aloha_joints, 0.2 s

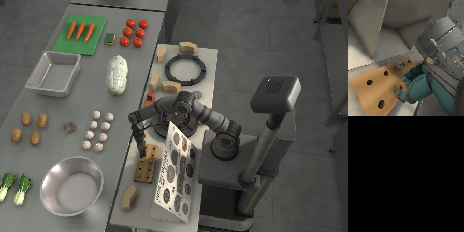R joints 13 53 11 81 29 65 -128, 493 50 54, 0 0 -100, -27 96 0, 25, tips 12 21 104, 17 59 105, 4 59 105. Torso joints 574. Base. Camera 181 781 1560, 10 -55 -83, -99 -16 -1
[0.234, 0.919, 0.186, 1.415, 0.499, 1.130, -2.233, 0.31, 0.012, 0.021, 0.104, 0.017, 0.059, 0.105, 0.004, 0.059, 0.105, 0.574, 0.000, 0.000, 0.000]

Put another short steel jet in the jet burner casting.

[0.235, 0.949, 0.186, 1.405, 0.498, 1.113, -2.245, 0.23, 0.012, 0.023, 0.104, 0.017, 0.055, 0.105, 0.004, 0.054, 0.105, 0.574, 0.000, 0.000, 0.000]
